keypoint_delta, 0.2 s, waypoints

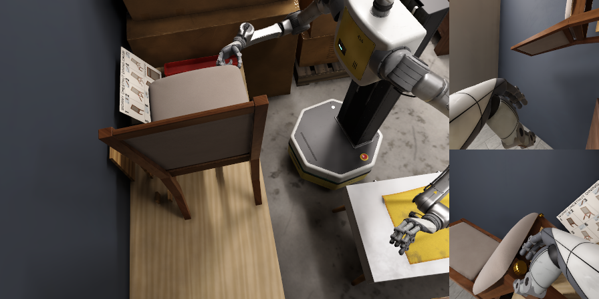R -87 1201 992, 18 0 -98, -98 -7 -18, 50, tips 13 18 134, 26 83 135, 7 84 135, -11 44 71. L 478 1231 194, -65 13 -75, 49 82 -28, 57, tips 13 -14 134, 25 -87 135, 6 -88 135, -11 -89 131. Base. Camera 1598, -9 90 43, 100 10 0

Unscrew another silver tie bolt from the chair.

R496501523495498498504500500t500500500i500500500m500500500r500500500 L500500500498496501502504499t500500500i500500500m500500500r500500500 B500500500
